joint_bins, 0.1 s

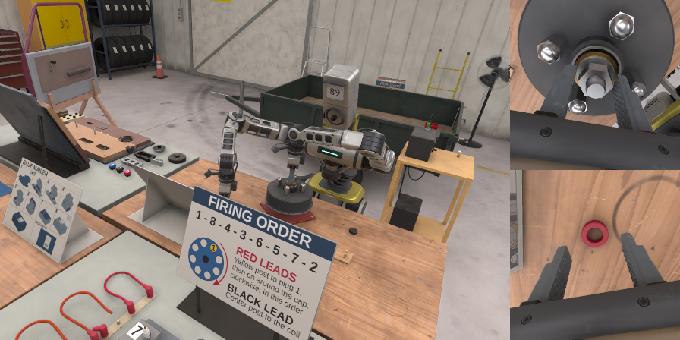R joints 114 50 -124 91 -74 75 95, 483 -299 51, 0 0 -100, -87 -49 0, 55. L joints 124 0 -96 97 -57 81 26, 302 -86 179, 0 0 -100, -92 -40 0, 41. Torso joints 322. Base. Camera 1434 422 865, -75 -46 -47, -55 83 6

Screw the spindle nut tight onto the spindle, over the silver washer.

128 128 128 128 128 128 128 126 137 127 120 128 137 121 166 95 127 128 128 128
